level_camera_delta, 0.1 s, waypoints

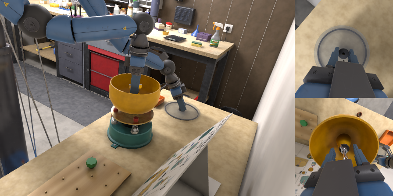R -1 351 746, 0 100 0, 4 0 100, 58. L 249 542 978, 50 87 -3, -5 0 -100, 33. Camera 572, 6 47 88, 99 -12 0

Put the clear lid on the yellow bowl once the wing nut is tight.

R500500500500499500442 L500500500500500500467
